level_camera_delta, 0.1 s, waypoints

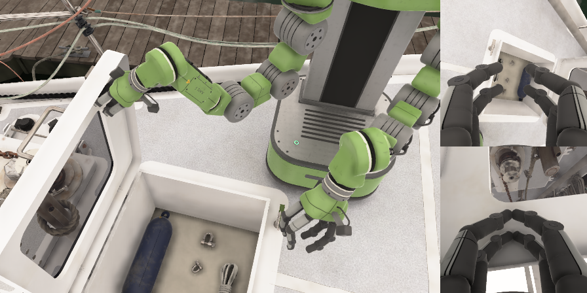R -315 688 614, -76 64 12, -25 -11 -96, 0, tips 18 -8 146, 18 5 146, -18 5 146, -18 -8 146. L 164 754 269, -36 87 -35, -92 -39 0, 31, tips 18 24 146, 18 -23 147, -18 -24 147, -18 24 147. Camera 1315, -1 82 57, 100 1 0

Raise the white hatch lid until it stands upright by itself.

R473491510496499494500t500502499i500496498m500498499r500505499 L501499498t500501499i500500500m500498500r500500500
